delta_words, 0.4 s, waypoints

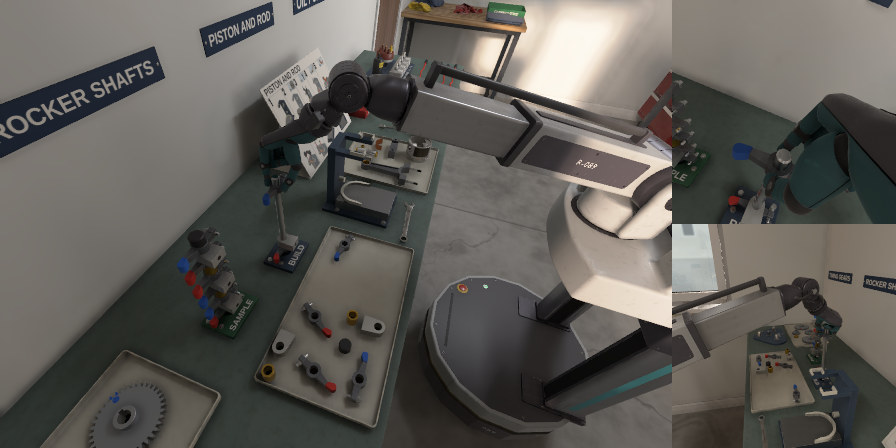R -107 392 489, -13 93 -33, -92 0 38, 6, tips 16 28 122, 16 65 123, 7 33 70, -8 29 64, -17 31 56. Base. Camera 624, 3 72 69, 100 -4 0

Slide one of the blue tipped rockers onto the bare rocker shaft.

R right 1 down 96 ccw 1 close 6t501512496i502487497m500500500r500500499l501500501 B500500500
